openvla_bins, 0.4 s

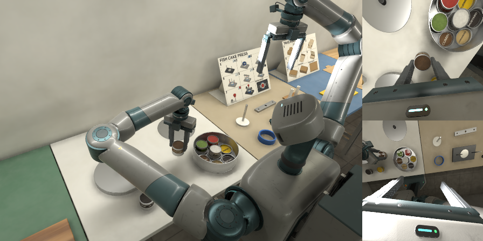R 361 -202 957, -5 79 61, 95 -15 28, 128. L -12 113 1123, -5 79 61, 90 30 -31, 56. Camera 882, 5 -79 -61

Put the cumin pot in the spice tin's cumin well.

128 128 128 128 128 128 255 191 116 119 127 146 142 91
